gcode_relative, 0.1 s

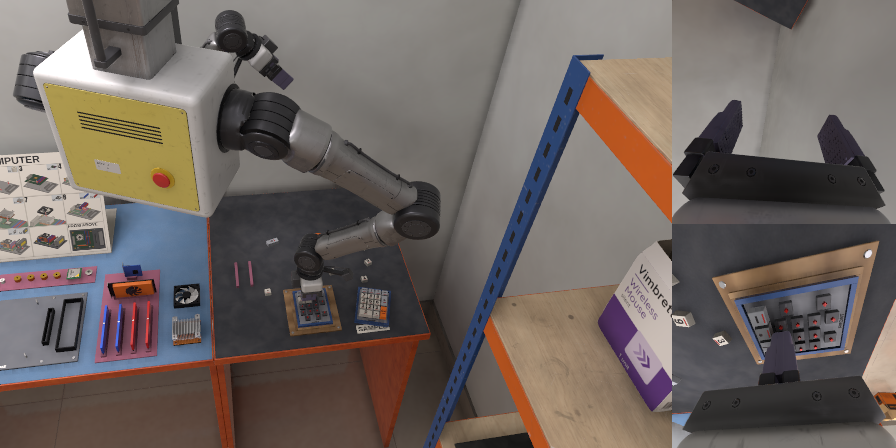R 137 -304 45, 0 1 -100, -92 -40 0, 0. L 456 -119 517, 42 -53 -74, 78 62 -1, 94. Base. Camera -838 -524 1298, 71 12 -70, 23 -97 7

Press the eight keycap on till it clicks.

T1 G91 G1 X0.0 Y0.0 Z0.0 A0.0 B0.0 C0.0 S0.3
